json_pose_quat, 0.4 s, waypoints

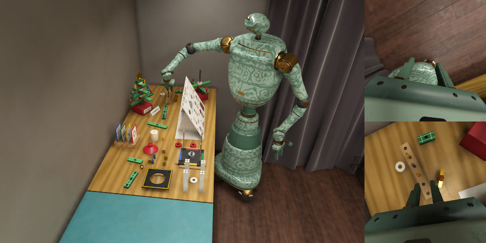R 315 -607 900, -36 -23 -91, -54 84 0, 25. L 24 339 578, -5 19 -98, 100 2 -4, 54. Base. Camera 1627 948 1954, -57 -60 -56, -73 68 0
{"right": {"position": [0.315, -0.607, 0.900], "rotation": [0.208, 0.273, -0.937, 0.062], "gripper": 0.025}, "left": {"position": [0.024, 0.339, 0.578], "rotation": [0.085, -0.699, -0.708, -0.053], "gripper": 0.054}, "base": [0.000, 0.000, 0.000]}

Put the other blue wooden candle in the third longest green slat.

{"right": {"position": [0.277, -0.667, 0.903], "rotation": [0.197, 0.413, -0.884, 0.093], "gripper": 0.028}, "left": {"position": [0.025, 0.339, 0.578]}}
